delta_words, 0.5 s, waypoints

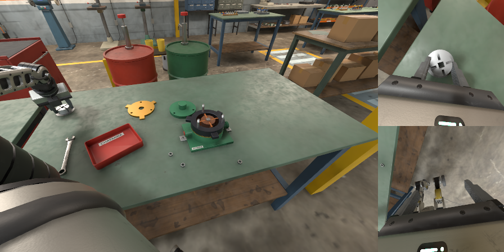R 347 205 46, 0 100 0, 83 0 -56, 110. L -559 399 546, -26 91 33, 79 0 61, 49. Base. Head 34 43. Camera 1272, 0 68 73, 100 0 0

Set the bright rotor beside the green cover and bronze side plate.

R right 0 L right 54 up 26 near 9 cw 9 close 10 B500500500
